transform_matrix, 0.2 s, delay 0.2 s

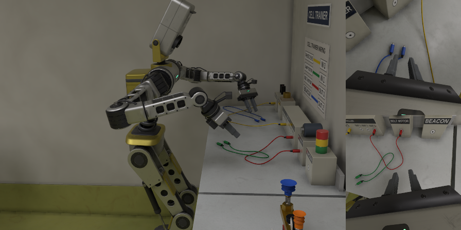R 377 -395 152, 62 26 -74, 38 -92 0, 28. L 491 268 60, 32 -51 -80, -85 -53 0, 28. Base. Camera 353 -1710 600, -15 95 -27, 99 14 -5
right matrix: 0.687 0.380 0.619 0.377 0.282 -0.925 0.255 -0.395 0.669 -0.001 -0.743 0.152; gripper: 0.028
left matrix: 0.424 -0.846 0.323 0.491 -0.676 -0.533 -0.509 0.268 0.603 -0.003 -0.798 0.060; gripper: 0.028
base: 0.000 0.000 0.000

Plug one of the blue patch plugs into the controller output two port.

right matrix: 0.689 0.376 0.620 0.377 0.277 -0.927 0.254 -0.395 0.670 -0.003 -0.743 0.151
left matrix: 0.424 -0.846 0.323 0.497 -0.676 -0.533 -0.508 0.259 0.602 -0.003 -0.798 0.051
